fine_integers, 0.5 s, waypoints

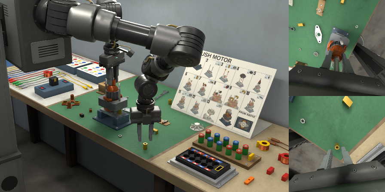R 342 -321 934, 0 0 -100, 87 -50 0, 30. L 379 -47 1070, 0 0 -100, -96 -28 0, 29. Base. Camera -479 -1361 1678, 57 72 -40, 79 -61 1
34169,-32093,93410,-27158,-15770,-92,2979,37926,-4724,106979,25091,-18847,15,2917,0,0,0

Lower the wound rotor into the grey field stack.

34111,-32087,93438,-27161,-15770,-99,2979,37895,-4686,106517,25106,-18842,-19,1926,8,-1,1
